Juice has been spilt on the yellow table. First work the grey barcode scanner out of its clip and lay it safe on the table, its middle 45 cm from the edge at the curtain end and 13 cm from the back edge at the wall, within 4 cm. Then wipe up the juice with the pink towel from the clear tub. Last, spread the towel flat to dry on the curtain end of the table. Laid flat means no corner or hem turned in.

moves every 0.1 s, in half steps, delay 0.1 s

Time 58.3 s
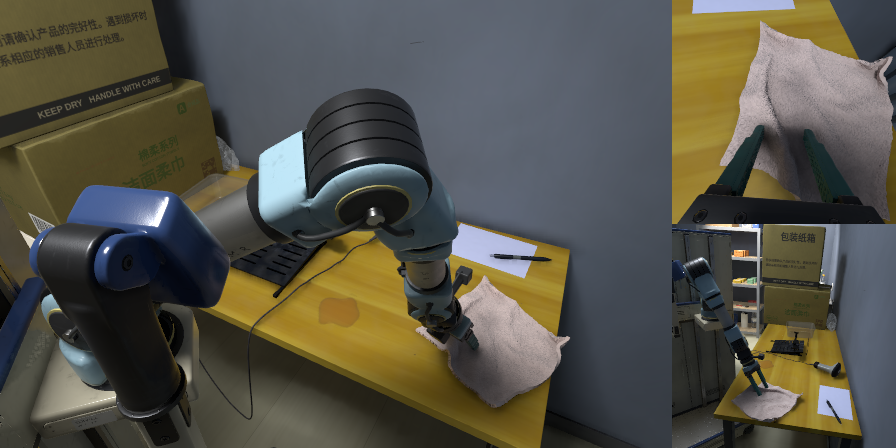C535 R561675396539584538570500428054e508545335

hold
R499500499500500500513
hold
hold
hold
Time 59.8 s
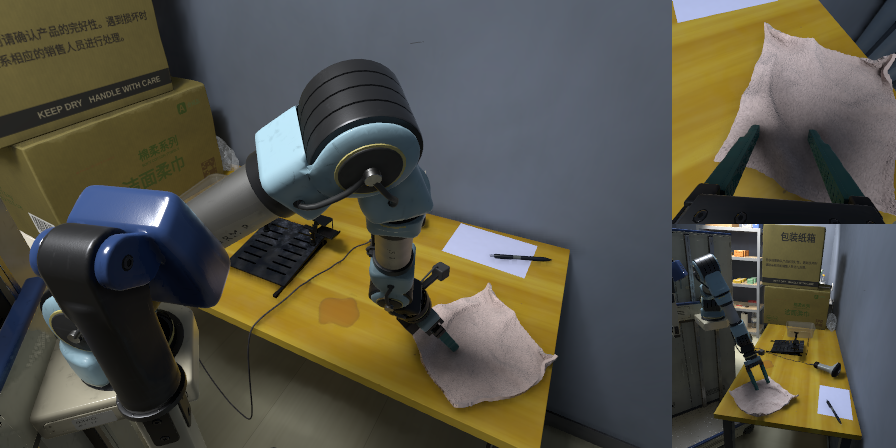C535 R550675398548584526547501412067e506541344

R446500506499538501500
R446500506499538501500
R445500507500538500500
R445500507500538500500
R445500507499538501500
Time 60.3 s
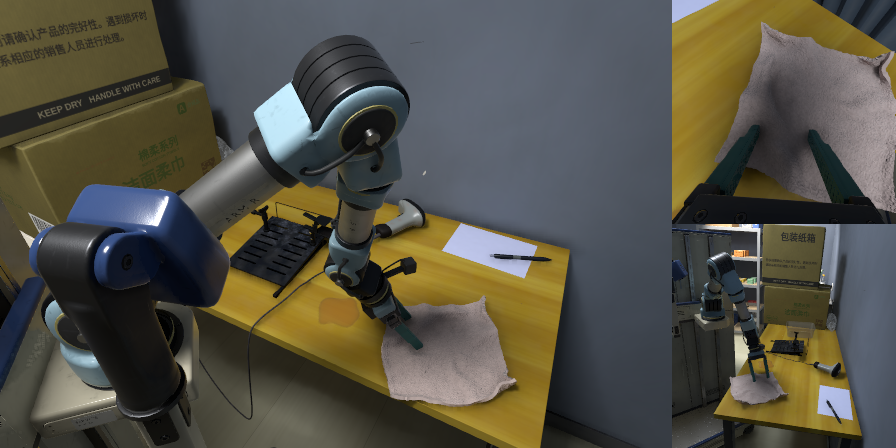C535 R535675399553584508513501401067e504539359

R443500509499536501500
R441500509499536501500
R438500509499530501500
R432500509500522500500
R431500510500514500500
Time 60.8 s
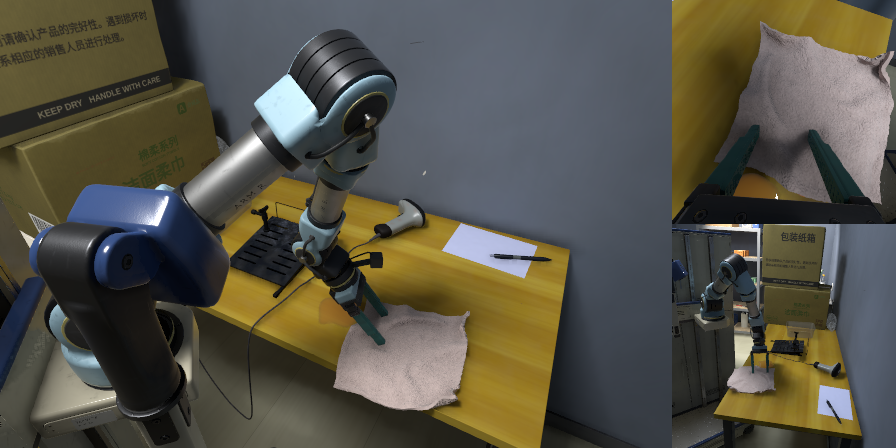C535 R519675402553585491482500402067e502540373

R431500513499508501500
R432500512
R434500510
R434502510e509526523
R434502513e542560494
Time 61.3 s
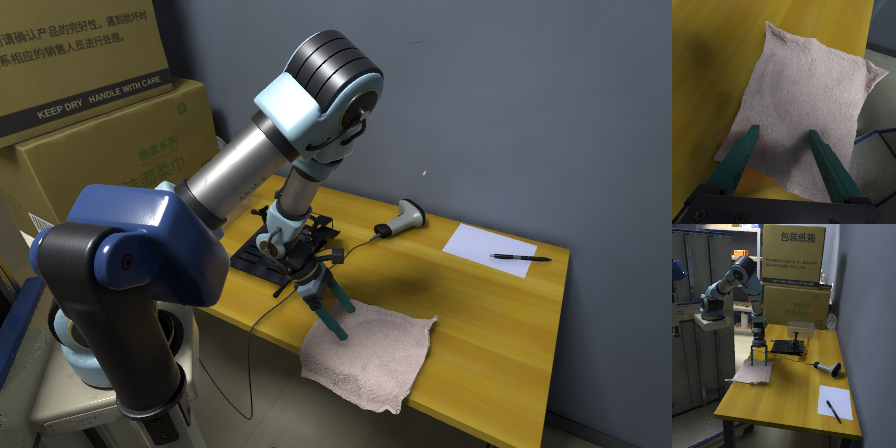C535 R501675405552584488477500403067e500542384

R435500517e562590483
R439502524e564606490
R449502537e541592510
R464500548e516564527
R488500555e502534527
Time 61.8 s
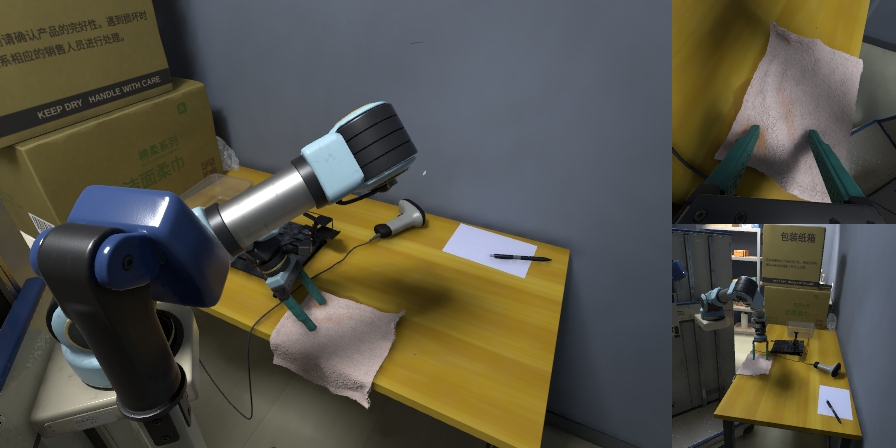C535 R485676412552585487477499403067e512563384

R513502555e499512516
R538500538e504498490
R557500517e511492466
R565500497
R564500481
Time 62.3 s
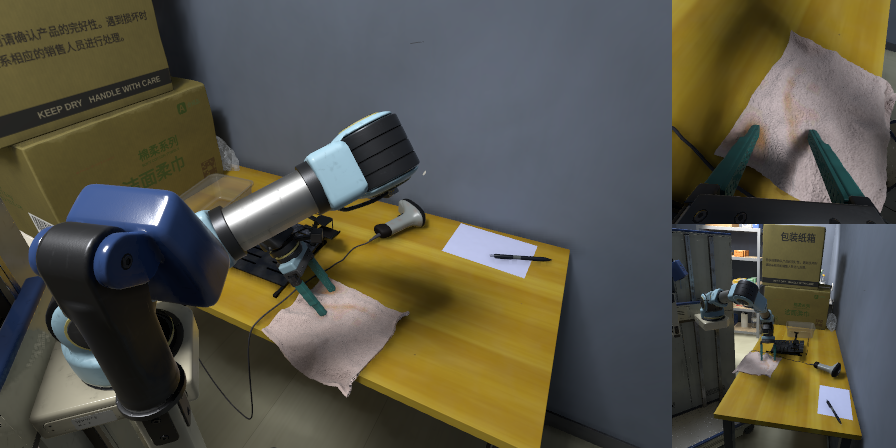C535 R493676421551585487477499403067e513567385

R555500464
R542500454
R511500452
R477500461
R453500482e500514517
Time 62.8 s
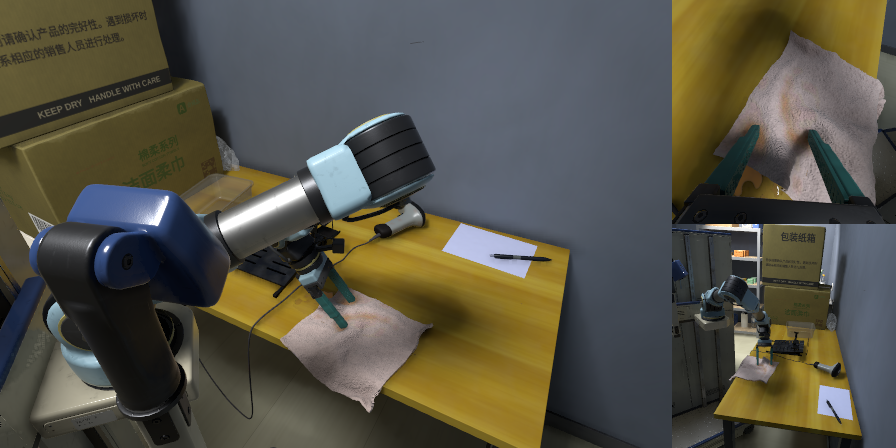C535 R502675412552585488477500403067e516562371

R442500507500500500500
R441500529
R449500537
R470500524
R489500509
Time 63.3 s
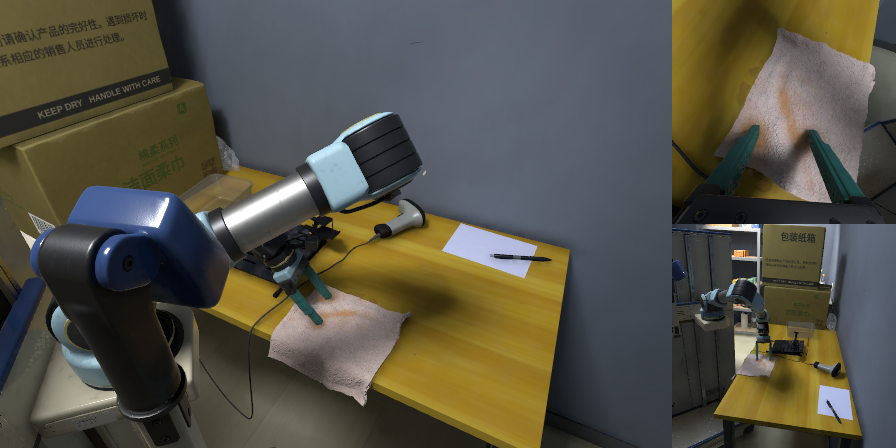C535 R489675416552585488477500403067e514566382

hold
hold
hold
R492500526
R489500551
